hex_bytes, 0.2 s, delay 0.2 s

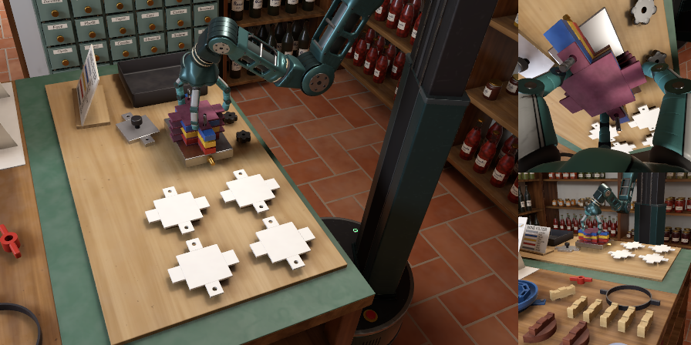R -109 743 1094, 0 100 0, 81 0 -58, 110, tips 0 -62 153, 59 34 153, -53 30 152. Base. Camera 856, 4 65 76, 100 -6 0

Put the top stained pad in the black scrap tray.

7FF8057358008008005ED8007ED7FF7EC801801800800800800800800
